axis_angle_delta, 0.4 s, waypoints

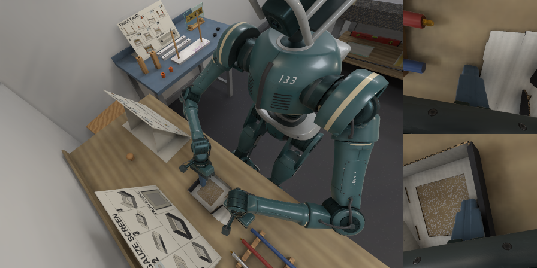R 445 -27 16, 32 26 -91, 16 -96 -23, 0. L 419 182 12, 0 6 -100, 8 -99 -6, 0. Base. Camera 526 289 846, -24 -53 -81, -78 60 -16

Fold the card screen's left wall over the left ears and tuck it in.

right position: -0.1 0.0 -1.4; rotation: -0.45 0.89 0.02 0.8
left position: 0.4 -1.4 -0.1; rotation: -0.66 0.40 0.64 0.1; gripper: 0.0
base: 0.0 0.0 0.0
